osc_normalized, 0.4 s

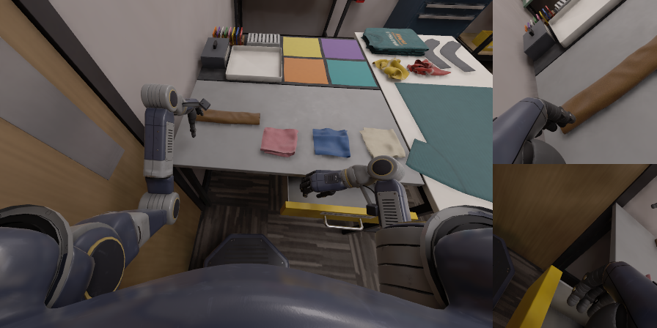R 311 -243 776, 1 4 -100, 15 99 4, 31, tips 15 24 124, 21 70 125, 4 70 125, -12 71 122, -27 73 109. L 573 195 872, 0 0 -100, -100 8 0, 96, tips 15 12 123, 21 -102 125, 4 -106 125, -12 -107 122, -28 -101 104. Base. Head 0 60. Camera 100 0 1371, 50 0 -87, 0 -100 0

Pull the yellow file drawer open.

[0.074, -0.035, -0.149, -0.052, 0.015, 0.091, 0.34, 0.000, 0.000, 0.000, 0.000, 0.000, 0.000, 0.000, 0.000, 0.000, 0.000, 0.000, 0.000, 0.000, 0.000, 0.000, 0.001, -0.002, 0.000, 0.000, 0.000, 0.000, -1.00, 0.000, 0.000, 0.000, 0.000, 0.000, 0.000, 0.000, 0.000, 0.000, 0.000, 0.000, 0.000, 0.000, 0.000, 0.000, 0.000, 0.000, 0.000, 0.000, 0.000]
